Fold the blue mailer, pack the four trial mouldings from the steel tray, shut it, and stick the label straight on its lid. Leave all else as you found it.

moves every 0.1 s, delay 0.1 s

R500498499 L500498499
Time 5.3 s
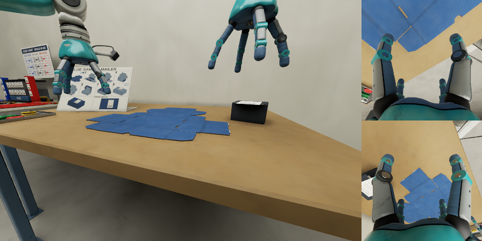C515 R535485322500600501402500520126t500427623i572500623m500572623r428500623e591444277 L429501342500600499598500481126t500573623i573500623m500427623r427500623e378459292 E512514

R500495499e500503502 L500495499
R499488498e500508505 L500488499e500500501
R499481498501500500500e499507507 L500480499501500500500e500499502
R500475499e497501506 L499475499e501494502
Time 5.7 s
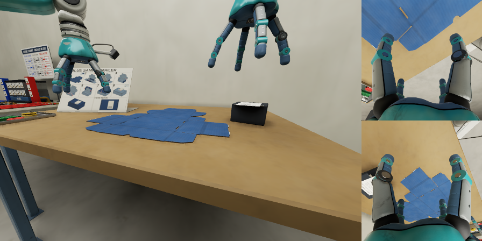C515 R535484321500600501402500520126t500427623i572500623m500572623r428500623e591451279 L429500342500600500598500481126t500573623i573500623m500427623r427500623e378463293 E512514

R500471499e494495504 L500471499e502489503
R499475499e494493503 L500475499e503488502
R500479499e495492502 L500479499e502488501
R500482499e496494502 L500482499e502491501
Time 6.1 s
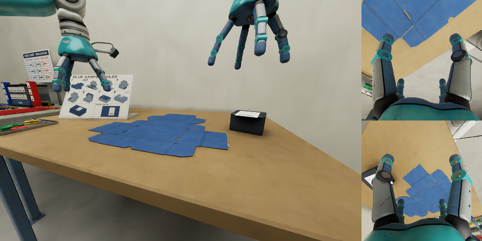C515 R535483322500600501402500520126t500427623i572500623m500572623r428500623e589457280 L429499342500600500598500481126t500573623i573500623m500427623r427500623e379467294 E512514

R500483499e496496502 L500483499e502492502
R500487500e496497502 L500487500e501493502
Re496503503 L500494499499500500500e501500503
R500499499499500500500
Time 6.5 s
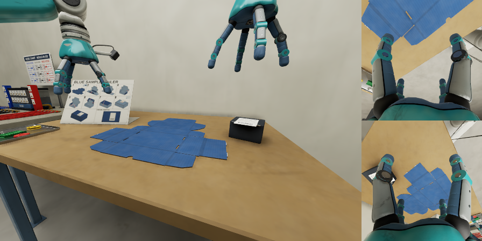C515 R535486322500600501402500520126t500427623i572500623m500572623r428500623e587463281 L429502343500600500598500481126t500573623i573500623m500427623r427500623e380471295 E512514

hold
hold
hold
hold
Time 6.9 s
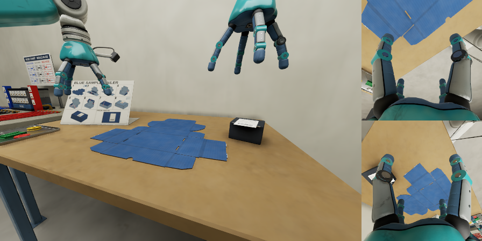C515 R535486322500600500402500520126t500427623i572500623m500572623r428500623e587463281 L429502343500600499598500481126t500573623i573500623m500427623r427500623e380472295 E512514

B500500495
B501500487
R500498499 L500498499 B502500477
B502499469
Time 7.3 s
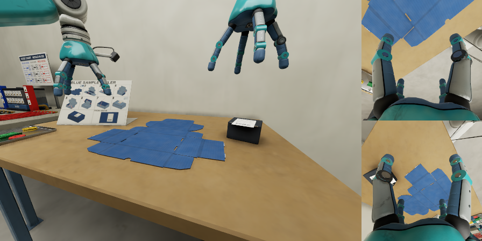C515 R535486322500600500402500520126t500427623i572500623m500572623r428500623e586463282 L429502343500600499598500481126t500573623i573500623m500427623r427500623e379472293 E512514

L501498500 B502498461
B503497454
R501499500 L501499500 B504495449
R501499500 B505493443
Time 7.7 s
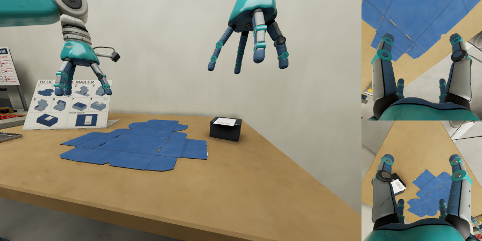C515 R535486322500600500402500520126t500427623i572500623m500572623r428500623e587463281 L429502343500600499598500481126t500573623i573500623m500427623r427500623e381472295 E512514

R501499499 L501499500 B505491439
B506489438
B506486434
B506484431
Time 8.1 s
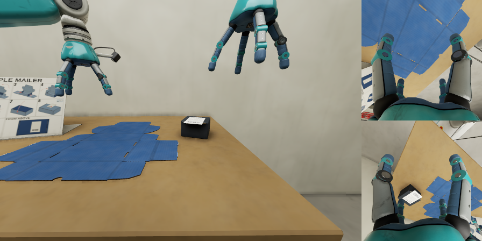C515 R535486322500600500402500520126t500427623i572500623m500572623r428500623e587463281 L429502343500600499598500481126t500573623i573500623m500427623r427500623e381472295 E512514

B507481428
R501498499 B508478427
B509475428
B510473431
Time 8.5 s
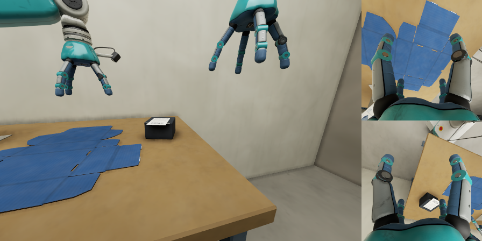C515 R536486322500600500402500520126t500427623i572500623m500572623r428500623e585463284 L429502343500600499598500481126t500573623i573500623m500427623r427500623e378472291 E512514

L501498499 B511469439
B511467444
B510464447
B509462451
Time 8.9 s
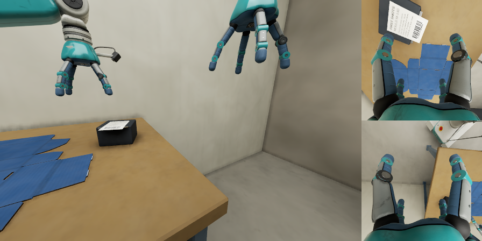C515 R536486322500600500402500520126t500427623i572500623m500572623r428500623e587463281 L430502343500600499598500481126t500573623i573500623m500427623r427500623e381472295 E512514

B509459457
L499499499 B508457462
R499499500 B507455467
B506453475
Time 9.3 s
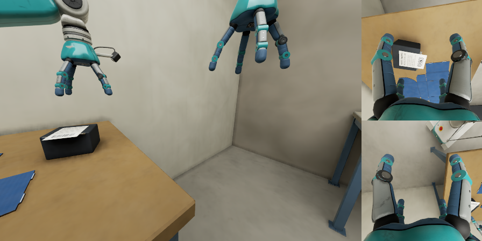C515 R535486322500600500402500520126t500427623i572500623m500572623r428500623e586463282 L429502343500600499598500481126t500573623i573500623m500427623r427500623e379472293 E512514

B505451483
B503449490
B502448498
L498498497 B501447502
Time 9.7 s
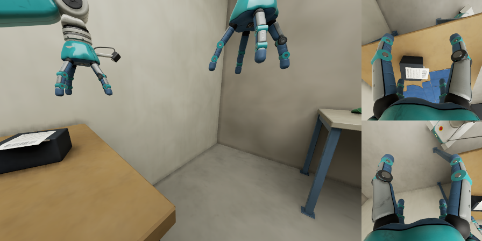C515 R535486322500600500402500520126t500427623i572500623m500572623r428500623e587463281 L429502343500600499598500481126t500573623i573500623m500427623r427500623e381471295 E512514

hold
B495446509
B486446506
B475450483
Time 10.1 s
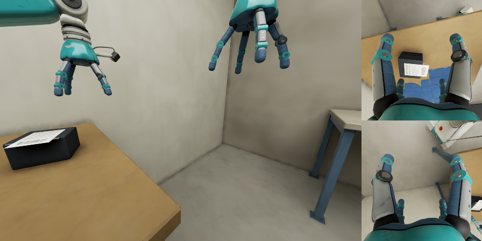C515 R535486322500600500402500520126t500427623i572500623m500572623r428500623e587463281 L429503342500600499598499481126t500573623i573500623m500427623r427500623e381471294 E512514

B468452477
B460452479
B452453482
B446454483
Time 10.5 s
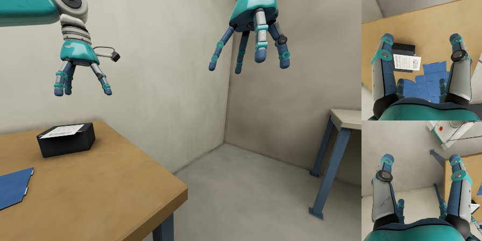C515 R535486322500600500402500520126t500427623i572500623m500572623r428500623e588463283 L429502342500600499598500481126t500573623i573500623m500427623r427500623e381472297 E512514

B440456484
B434457485
B430458485
B428460485
